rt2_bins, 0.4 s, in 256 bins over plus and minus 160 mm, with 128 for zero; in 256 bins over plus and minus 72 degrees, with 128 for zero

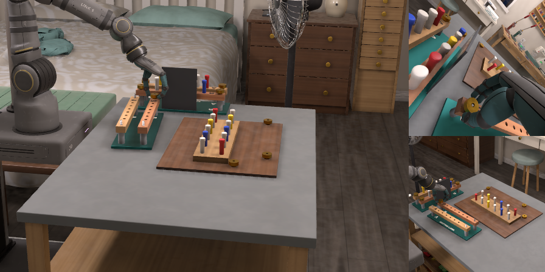R 408 70 78, -2 0 -100, 97 -25 -2, 29, tips 13 19 105, 18 60 106, 3 60 105. Base. Camera 834 -1861 662, -13 93 -34, 99 15 2

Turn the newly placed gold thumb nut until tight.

0 127 128 128 128 128 191 166 128 128 128 128 128 128 128 128 128 128 128 128
